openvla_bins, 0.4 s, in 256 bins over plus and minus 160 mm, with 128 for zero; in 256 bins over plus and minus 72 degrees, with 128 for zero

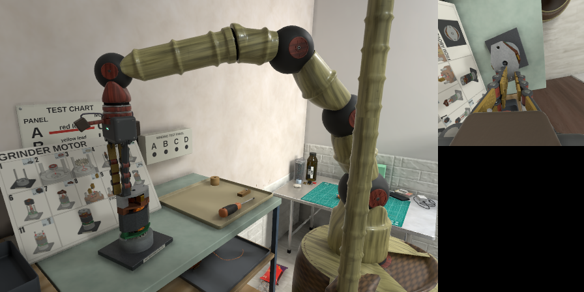R -237 102 675, 0 97 23, 65 17 -74, 16. Camera 440, 0 -97 -22

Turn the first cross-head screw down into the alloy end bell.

124 128 129 128 40 108 30
